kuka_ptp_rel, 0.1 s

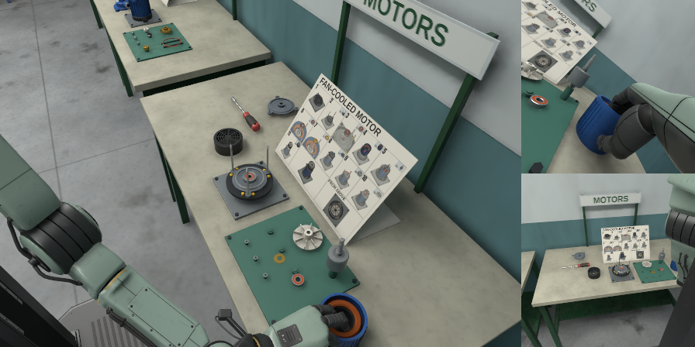R joints 58 26 43 84 -49 -102, 589 -443 44, 57 -6 -82, 81 -8 57, 31, tips 20 34 148, 30 82 149, 8 85 149, -13 49 71. Torso joints 780. Base. Camera 343 -642 835, 31 62 -72, 89 -45 0

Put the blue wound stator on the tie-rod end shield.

PTP_REL {A1 -0.01, A2 -0.23, A3 0.67, A4 -0.35, A5 -0.04, A6 0.55}
GRIP(15.4)
SET_thumb({thumb_x -0.1, thumb_y 3.8, thumb_z -1.9})
SET_index({index_x -1.1, index_y -1.4, index_z 0.0})
SET_middle({middle_x 0.0, middle_y -2.3, middle_z 0.0})
